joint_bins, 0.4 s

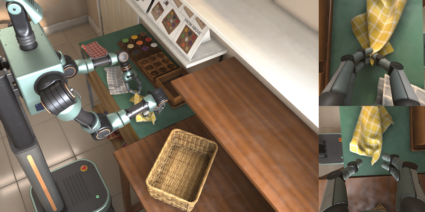R joints 20 -5 81 18 -97 3, 537 -116 92, 4 38 -93, 100 1 5, 45, tips 0 -31 146, 12 30 147, -12 30 147. L joints 21 -1 65 30 -80 -5, 556 110 29, 12 -50 -86, -99 0 -13, 0, tips 0 6 146, 12 -5 147, -12 -5 147. Torso joints 800. Base. Camera -31 -1118 1484, 34 56 -76, 87 -49 3

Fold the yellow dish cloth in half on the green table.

117 122 140 125 133 136 92 128 127 128 128 128 128 128 128 128 128 128 128 128 128 128 0 128 128 128 128 128 128 128 128 128 128 128 128 128
